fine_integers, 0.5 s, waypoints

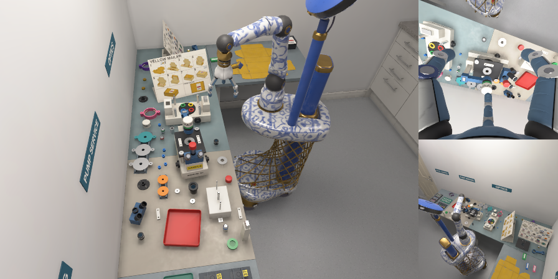R 339 237 1245, -1 -1 -100, -6 100 -1, 124, tips 0 -70 147, 61 35 147, -61 35 147. Base. Camera 263 1317 2093, 9 -66 -75, -99 -13 0
33906,23727,124545,919,-31317,132,12402,0,-7027,14689,6055,3487,14706,-6056,3486,14706,0,0,0

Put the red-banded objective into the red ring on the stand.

34356,23590,123682,1115,-31322,93,8996,0,-5728,14679,4227,2435,14685,-4228,2434,14685,-1,0,0
